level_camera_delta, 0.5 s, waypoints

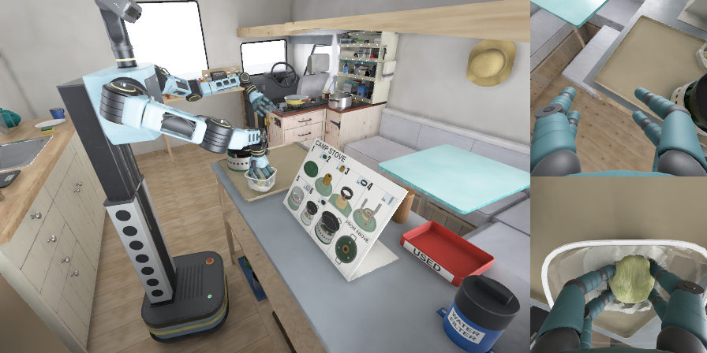R -62 609 1005, -1 100 0, 87 1 -50, 41, tips 18 -11 131, 19 47 131, -19 47 131, -19 -11 132. L -20 417 1462, 53 77 -36, -56 0 -83, 77, tips 19 29 131, 19 -65 131, -19 -65 131, -19 28 131. Base. Camera 637, -3 51 86, 100 6 0

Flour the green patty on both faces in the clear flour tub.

R499486500499500499498t500501500i500499500m500499500r500502499 L498496489497500503500t500500500m500500500r500500500 B500500500
